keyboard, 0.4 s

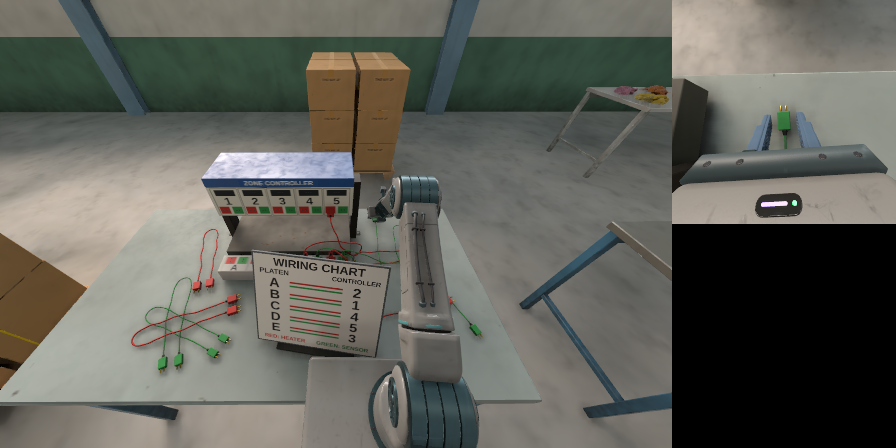R 191 733 794, -6 81 59, 100 1 9, 35. Base. Camera 767, 0 70 71, 100 0 0

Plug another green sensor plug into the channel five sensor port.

> a1 f16 w1 e1
